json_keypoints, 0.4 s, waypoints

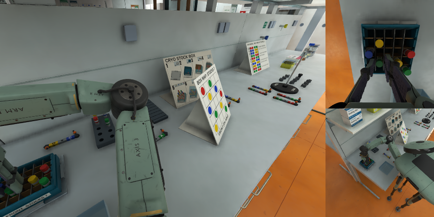R 544 303 77, 0 0 -100, 26 -97 0, 25. Base. Camera 238 -32 453, 76 -30 -57, -36 -93 0
{"arm": {"points": [544.1, 302.9, 196.8, 538.1, 324.8, 76.9, 549.4, 281.6, 76.7]}, "base": [0.0, 0.0, 0.000]}

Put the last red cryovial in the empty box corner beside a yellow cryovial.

{"arm": {"points": [592.5, 264.9, 225.7, 585.6, 288.1, 105.8, 599.0, 242.5, 105.6]}, "base": [0.0, 0.1, 0.000]}
